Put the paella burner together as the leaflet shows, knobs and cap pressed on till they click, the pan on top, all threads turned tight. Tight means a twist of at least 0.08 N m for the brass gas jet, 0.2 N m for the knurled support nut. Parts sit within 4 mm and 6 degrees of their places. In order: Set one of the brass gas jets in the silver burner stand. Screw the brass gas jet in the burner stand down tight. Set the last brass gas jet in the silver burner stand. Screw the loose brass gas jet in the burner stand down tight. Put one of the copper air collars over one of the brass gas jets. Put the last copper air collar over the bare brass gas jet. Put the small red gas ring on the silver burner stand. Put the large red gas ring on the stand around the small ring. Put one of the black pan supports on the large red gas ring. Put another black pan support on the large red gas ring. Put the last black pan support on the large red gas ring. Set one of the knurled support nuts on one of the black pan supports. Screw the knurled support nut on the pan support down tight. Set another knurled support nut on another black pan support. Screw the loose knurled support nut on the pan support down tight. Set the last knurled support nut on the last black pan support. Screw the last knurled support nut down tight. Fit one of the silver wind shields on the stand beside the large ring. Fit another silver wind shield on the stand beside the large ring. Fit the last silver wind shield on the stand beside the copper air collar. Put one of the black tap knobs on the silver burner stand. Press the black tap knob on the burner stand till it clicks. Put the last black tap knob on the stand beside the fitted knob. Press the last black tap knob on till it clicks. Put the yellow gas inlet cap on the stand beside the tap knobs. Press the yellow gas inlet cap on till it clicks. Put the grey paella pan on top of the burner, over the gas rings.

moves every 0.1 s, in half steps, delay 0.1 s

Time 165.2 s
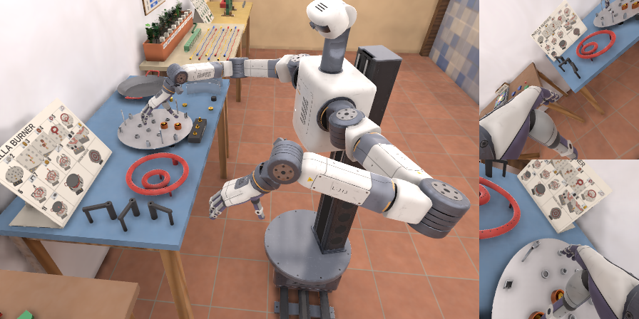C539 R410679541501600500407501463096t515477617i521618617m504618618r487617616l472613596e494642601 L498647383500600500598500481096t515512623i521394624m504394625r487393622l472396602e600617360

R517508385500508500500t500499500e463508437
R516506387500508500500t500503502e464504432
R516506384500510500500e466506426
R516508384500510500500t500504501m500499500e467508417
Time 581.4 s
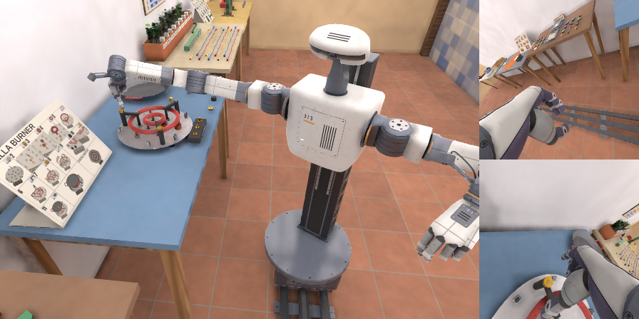C539 R359664563500600500445500584072t515488623i515606624m506543575r490540566l479539560e453635554 L608647355499600501583500556025t515473624i524433626m507433626r490460566l479460560e693633405

Re502480507 Le509474512
Re502482507 Le507474510
Re504478508 Le508470513
Re504474508 Le508466513
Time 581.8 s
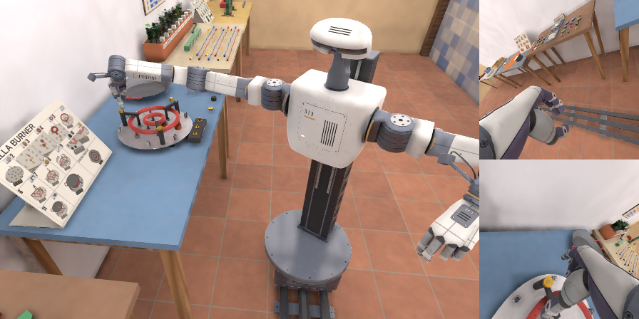C539 R359664563500600500445500584072t515488623i515606624m506543575r490540566l479539560e454631556 L608647355499600501583500556025t515473624i524433626m507433626r490460566l479460560e694628408

R500502500e504472508 Le508462513
Re502470507 Le508458513
Re502466507 Le508456513
Re502464507 Le508454513
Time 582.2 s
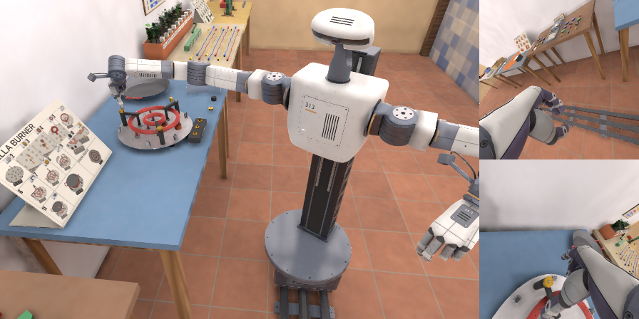C539 R359664563500600500445500584072t515488623i515606624m506543575r490540566l479539560e455625557 L608647355500600501583500556025t515473624i524433626m507433626r490460566l479460560e696620410

Re504462505 Le506454512
Re502464504 L500502500e506454509
Re502464501 Le504454508
Re500462500 Le504452508
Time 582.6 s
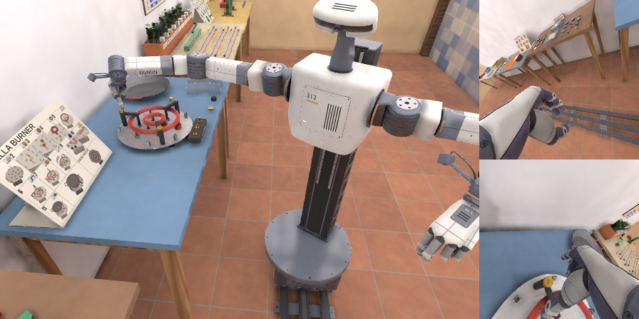C539 R359664563500600500445500584072t515488623i515606624m506543575r490540566l479539560e455617558 L608647355499600501583500556025t515473624i524433626m507433626r490460566l479460560e697610412

Re498462499 Le502450507
Re500464497 Le502452504
Re498464496 Le502454504
Re498462496 Le502452501
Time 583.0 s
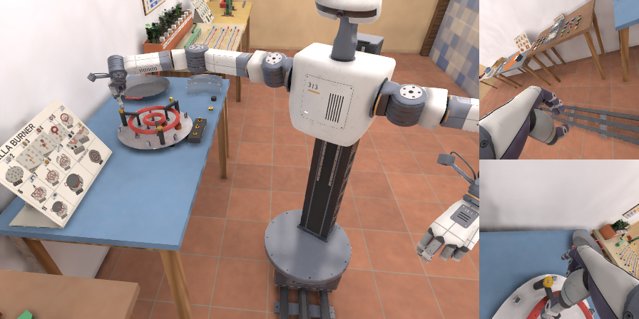C539 R359664563500600500445500584072t515488623i515606624m506543575r490540566l479539560e455610558 L608647355499600501583500556025t515473624i524433626m507433626r490460566l479460560e697600413

Re498462493 Le500450500
Re496462492 Le498450499
Re497464490 Le500452497
Re496468489 L500500500e498456496
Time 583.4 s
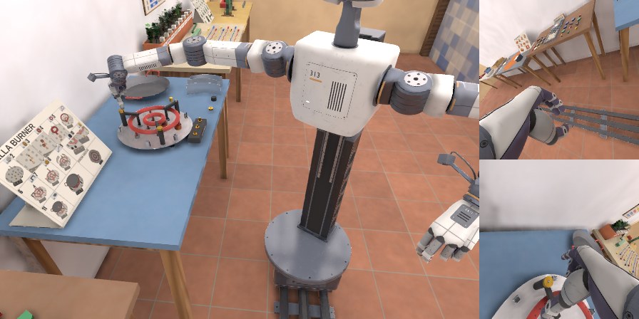C539 R359664563500600499445500584072t515488623i515606624m506543575r490540566l479539560e455602556 L608647355499600501583500556025t515473624i524433626m507433626r490460566l479460560e697590413

R500498500e497472490 Le498462496
Re497476490 Le495466496
Re496482492 Le498472496
Re498484493 L500498500e498476496
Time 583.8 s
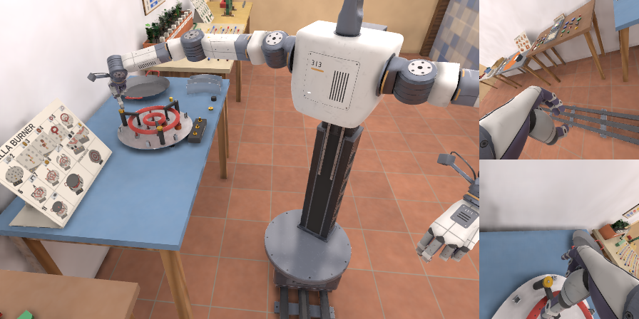C539 R359664563500600500445500584072t515488623i515606624m506543575r490540566l479539560e454597554 L608647355499600501583500556025t515473624i524433626m507433626r490460566l479460560e696583412

Re498486493 Le498480496
hold
Re498492496 Le498490499
hold
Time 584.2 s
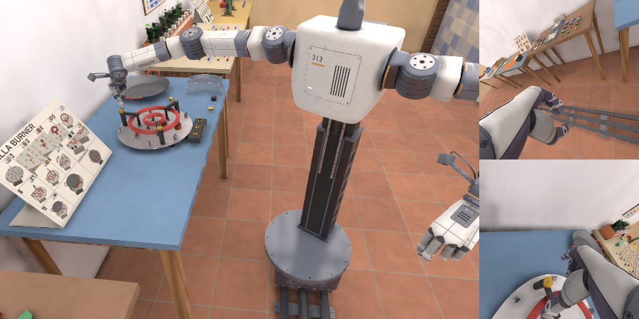C539 R359664563500600500445500584072t515488623i515606624m506543575r490540566l479539560e454595553 L608647355499600501583500556025t515473624i524433626m507433626r490460566l479460560e696580411

hold
hold
hold
B500500497
B500500490
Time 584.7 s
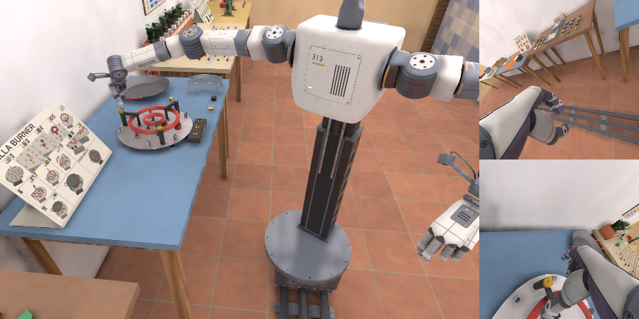C539 R359664564500600500445500584072t515488623i515606624m506543575r490540566l479539560e454595554 L608647355499600501583500556025t515473624i524433626m507433626r490460566l479460560e696580411

B500500480
B500500470
B500500459
B500500450
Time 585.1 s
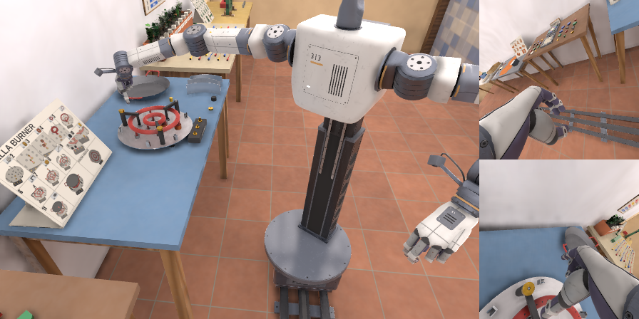C539 R365664582500600500452500588072t515488623i515606624m506543575r490540566l479539560e458595564 L596647354499600501587500549025t515473624i524433626m507433626r490460566l479460560e688580402

B500500441
B500500433
B501500427
B501500424
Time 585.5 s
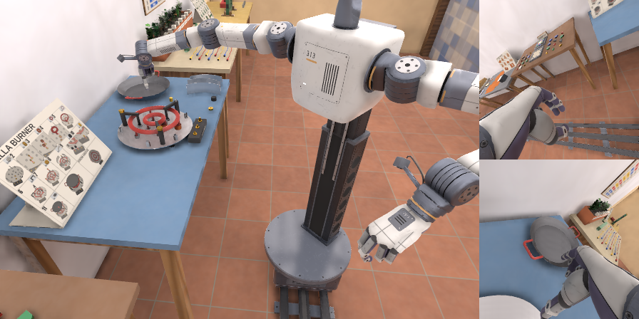C539 R388664629500600500473500596072t515488623i515606624m506543575r490540566l479539560e473595588 L563647355500600501596500529025t515473624i524433626m507433626r490460566l479460560e667580385

B500501421
B500500419
B500500418
B500500420
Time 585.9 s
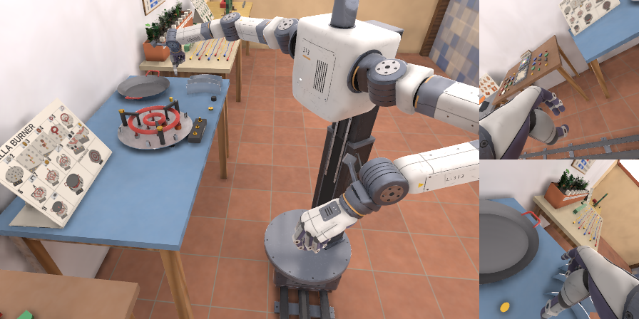C539 R419664667499600500493500600072t515488623i515606624m506543575r490540566l479539560e497595612 L534647363500600501600500508025t515473624i524433626m507433626r490460566l479460560e638580369

B500500421
B500500426
B500500431
B500501437
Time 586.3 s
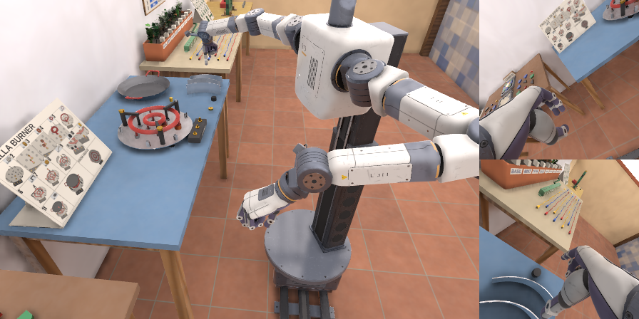C539 R465664703499600500518500598072t515488623i515606624m506543575r490540566l479539560e523595629 L502647380500600501599500484025t515473624i524433626m507433626r490460566l479460560e608580361

B500501444
B500500454
B500500463
B500500474
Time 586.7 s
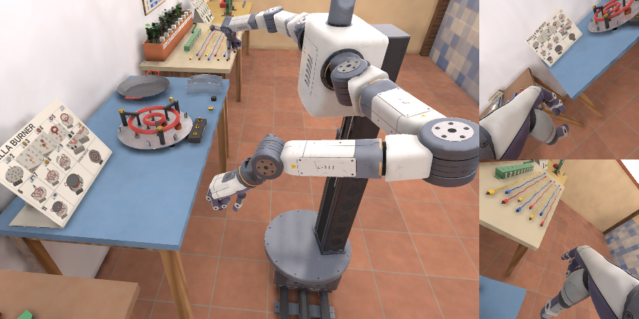C539 R492664717499600500530500595072t515488623i515606624m506543575r490540566l479539560e542595636 L488647392500600501596500471025t515473624i524433626m507433626r490460566l479460560e588580359

B500500484
hold
hold
hold
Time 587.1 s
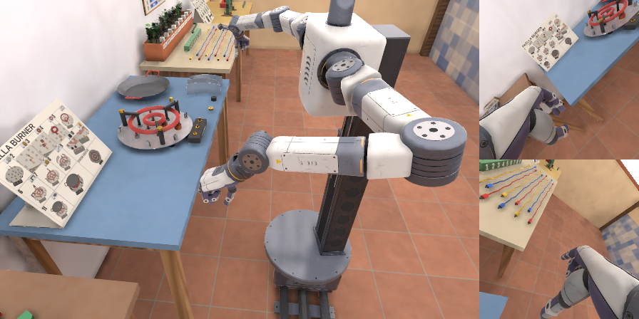C539 R496664718499600500532500595072t515488623i515606624m506543575r490540566l479539560e546595638 L486647394500600501595500469025t515473624i524433626m507433626r490460566l479460560e584580359

hold
hold
R491506473500488500500t500508501i500486502
R481510445500476500500t500511501i500483502
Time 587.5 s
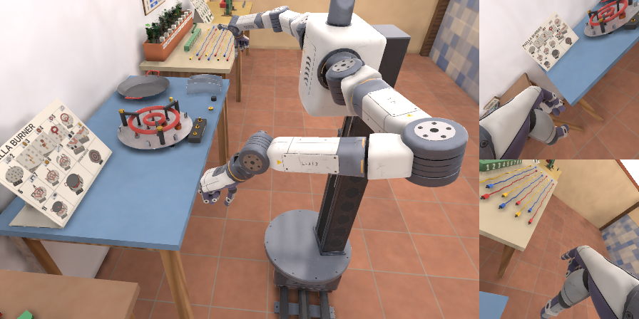C539 R494664715500600500527500596063t515492624i515598625m506543575r490540566l479539560e548594638 L486647394500600501595500470025t515473624i524433626m507433626r490460566l479460560e584580359

R475514421500468500500t500514501i500485501
R472516411500464500500t500512500i500489500
R470520407500462500500t500512500i500489500
R469520406499462502500t500513500i500489500
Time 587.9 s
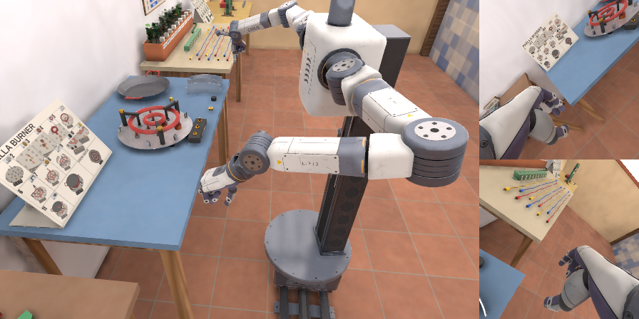C539 R488668697500600501502499600039t515508624i515581626m506543575r490540566l479539560e558589640 L486647394500600501595500470025t515473624i524433626m507433626r490460566l479460560e584580359

R469520406497462500500t500512500i500495500
R469518409498462499500t500509500i500495500
R469518406498460499500t500506500i501490499m500500499r500500499l500500499
R469518406500460500500t500501500i500497500r499500500l501500500
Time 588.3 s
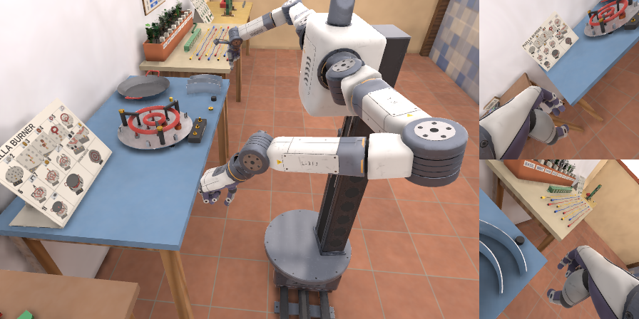C539 R482671680500600500478500598025t515519624i515574625m506543574r490540566l479539559e562586641 L486647394500600501595500469025t515473624i524433626m507433626r490460566l479460560e584580359

R467518407500462500500t501509498i501489498l500500499
R469520406500462500500t500501500i499503500r500500501l500500501
R467518407497462500500t500499500
R469518406497460500500
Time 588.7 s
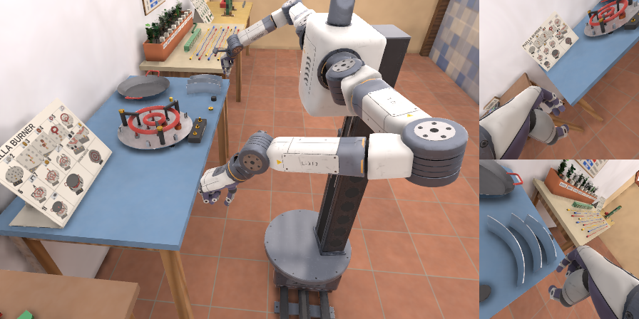C539 R476675662500600500453500588021t515521624i515572625m506543574r490540566l478539560e561587640 L486647394500600501595500469025t515473624i524433626m507433626r490460566l479460560e584580359

R467518407500460500500
R470518407500462500500
R469518409500462500500
R469518409500462500500
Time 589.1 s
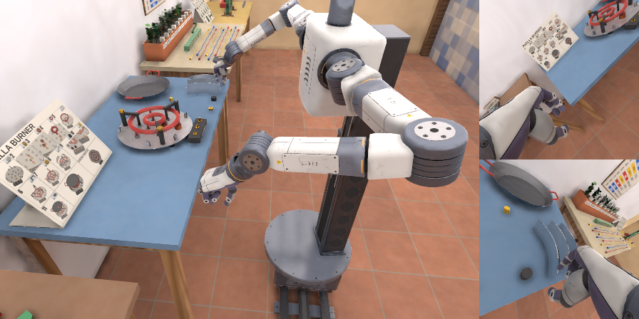C539 R468679640500600500428500569024t515520624i515574625m506543574r490540566l479539560e558590640 L486647394500600501595500469025t515473624i524433626m507433626r490460566l479460560e584580359

R469520406500460500500
R469518406500462500500
R469518406499462502500
R471520413497464500500e464520491
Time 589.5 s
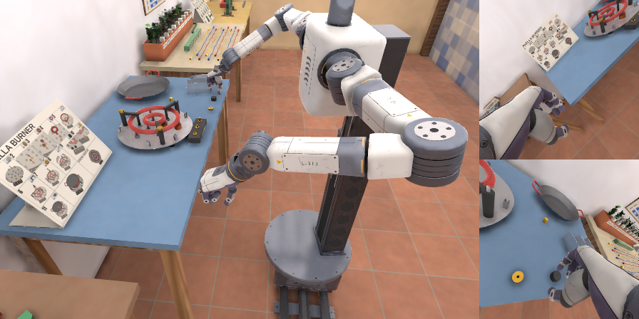C539 R461683621500600500412500547024t515520624i515574625m506543574r490540566l479539560e552595639 L486647394500600501595500469025t515473624i524433626m507433626r490460566l479460560e584580359

R478526430498470499500
R483530449500478500500
R492524474500488500500
hold
